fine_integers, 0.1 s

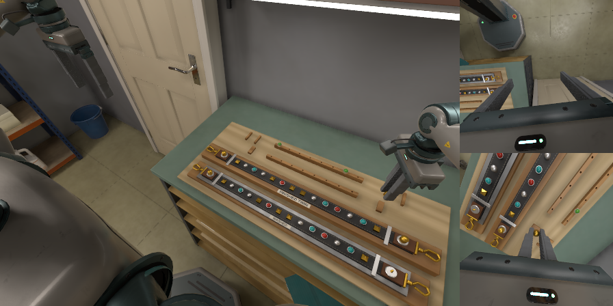R 603 -456 99, 1 -1 -100, 92 39 1, 16. L 401 397 334, 0 0 -100, 0 100 0, 128. Base. Camera 118 -285 666, 54 39 -74, 51 -86 -8
60252,-45570,9930,17252,26128,13,1582,40110,39683,33406,-24,-31384,53,12800,0,0,0

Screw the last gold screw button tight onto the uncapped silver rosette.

53044,-47572,9839,15092,27581,61,0,40119,39691,33400,-25,-31388,61,12800,7,-3,2
